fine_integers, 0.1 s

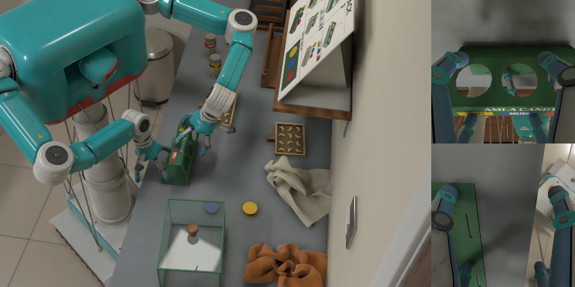R 348 22 0, 17 13 -98, -98 14 -15, 126, tips 0 -73 123, 72 0 123, 0 72 123, -73 0 123. L 401 138 100, -33 -25 -91, 94 -18 -29, 106, tips 0 60 123, 59 0 123, 0 -60 123, -60 0 123. Base. Camera 1282 -580 1419, -47 44 -76, 68 73 0
34815,2235,-24,-19325,21979,-191,12610,0,-7303,12301,7241,0,12326,0,7240,12327,-7290,0,12313,40120,13780,10048,-22961,-19951,6579,10592,0,5956,12329,5928,0,12294,0,-5976,12308,-5980,0,12304,0,0,0

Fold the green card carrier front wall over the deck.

34823,2013,-894,-19549,22297,-198,11695,0,-6860,12472,7235,0,12329,0,7235,12329,-6708,0,12582,40272,13824,9921,-22971,-19957,6572,10554,0,5973,12325,5963,0,12288,0,-5953,12320,-5924,0,12300,28,0,4
